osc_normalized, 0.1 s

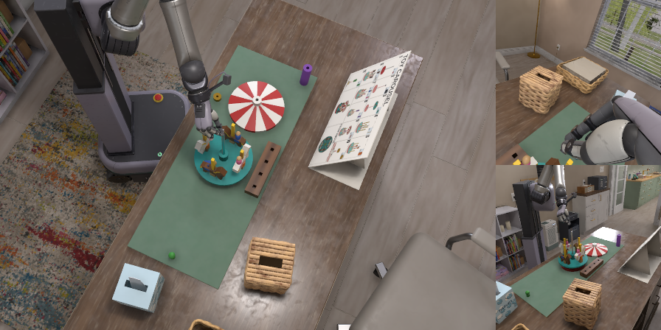R 338 -434 315, 48 -15 -87, -31 -95 0, 0, tips 13 34 105, 14 44 106, 6 36 62, -8 34 55. Base. Camera 317 -1050 1671, 6 35 -93, 100 -9 4

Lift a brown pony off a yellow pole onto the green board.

[-0.006, -0.015, -0.005, 0.007, 0.022, -0.001, 1.00, 0.000, 0.000, 0.000, 0.000, 0.000, 0.000, 0.000, 0.000, -0.007, 0.000, 0.000, -0.007, 0.000, 0.000, 0.000]
